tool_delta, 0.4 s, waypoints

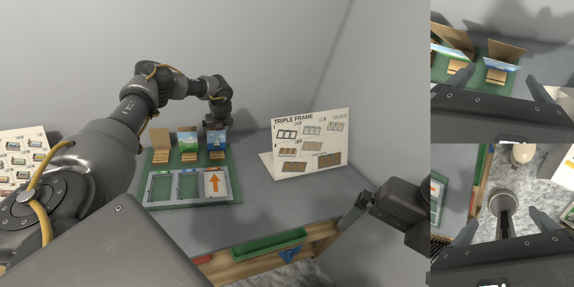R 274 322 112, 0 100 0, 74 0 -67, 110. L 8 542 726, -5 88 48, 99 -2 13, 110. Head 42 41. Camera 731, 0 66 75, 100 0 0

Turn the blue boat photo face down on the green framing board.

R499500500 L508500544499502505500
